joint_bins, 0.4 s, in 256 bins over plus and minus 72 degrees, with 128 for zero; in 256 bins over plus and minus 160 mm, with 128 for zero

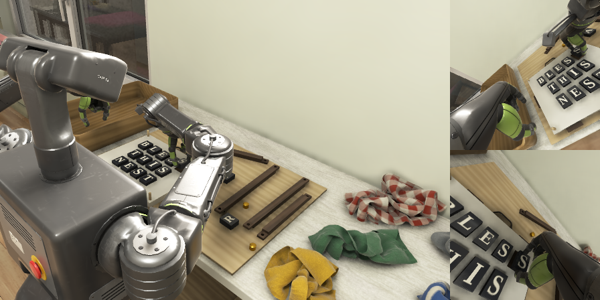R joints 92 -23 -91 56 -120 91 -104, 484 194 58, -11 -15 -98, 99 -1 -11, 24, tips 15 20 124, 15 73 125, 6 45 63, -10 43 56, -22 42 50. L joints 121 104 -94 124 86 -82 19, 344 441 159, -1 1 -100, -100 1 1, 30, tips 15 -15 124, 15 -78 125, 6 -43 74, -10 -41 66, -22 -39 59. Torso joints 300. Base. Camera -211 -552 724, 66 54 -52, 66 -75 5

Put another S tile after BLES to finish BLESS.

127 128 127 128 128 127 128 21 127 128 128 128 128 128 128 128 128 128 128 128 128 128 128 128 128 128 128 128 128 128 81 128 128 128 128 128 128 128 128 128 128 128 128 128 128 128 128 128 128 128
